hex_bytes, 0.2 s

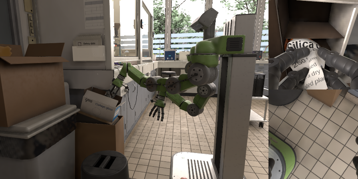R 175 491 1411, -30 93 -21, -36 9 93, 126, tips 18 -74 147, 18 74 147, -18 74 147, -18 -74 147. L -188 289 1343, -52 85 -5, -12 -14 -98, 10, tips 18 13 146, 18 -13 147, -18 -13 146, -18 13 147. Camera 993, 0 18 98, 100 1 0

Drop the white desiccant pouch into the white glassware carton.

8008008008008008000008008008008008008008008008008008008008007EE7C88727FA872DEE8008428018007BE8008007BF80180083C801
